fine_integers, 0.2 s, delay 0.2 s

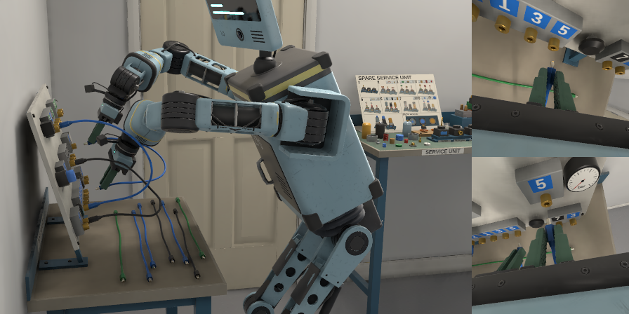R 608 -184 263, 51 0 -86, 0 -100 0, 13. L 578 -76 147, 49 -18 -85, 5 -97 24, 12. Base. Camera 611 1815 674, -22 -95 -23, -97 22 1
60761,-18367,26349,-30300,27,-8272,1339,57824,-7644,14689,28212,1678,7370,1183,0,0,0

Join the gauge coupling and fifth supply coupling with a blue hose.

63116,-18591,25961,-30300,27,-8272,0,59943,-7389,14223,28241,1687,7296,0,6,4,1
